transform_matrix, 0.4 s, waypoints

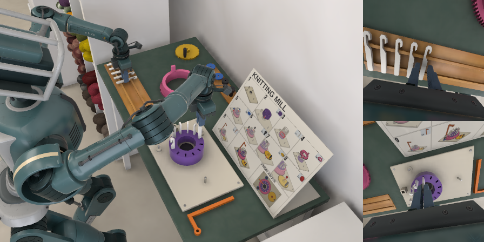R 546 -53 154, 0 0 -100, 9 -100 0, 4. L 377 398 31, 0 0 -100, 9 -100 0, 20. Base. Camera 184 -861 1143, 23 63 -74, 94 -34 0
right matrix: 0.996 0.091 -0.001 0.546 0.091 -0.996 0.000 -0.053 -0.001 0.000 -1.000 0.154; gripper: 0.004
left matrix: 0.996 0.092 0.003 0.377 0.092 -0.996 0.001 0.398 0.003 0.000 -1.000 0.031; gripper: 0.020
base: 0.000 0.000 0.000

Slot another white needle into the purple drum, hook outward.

right matrix: 0.996 0.091 -0.001 0.545 0.091 -0.996 -0.001 -0.053 -0.001 0.001 -1.000 0.144; gripper: 0.000
left matrix: 0.995 0.097 0.007 0.376 0.097 -0.995 -0.001 0.398 0.007 0.002 -1.000 0.020; gripper: 0.000
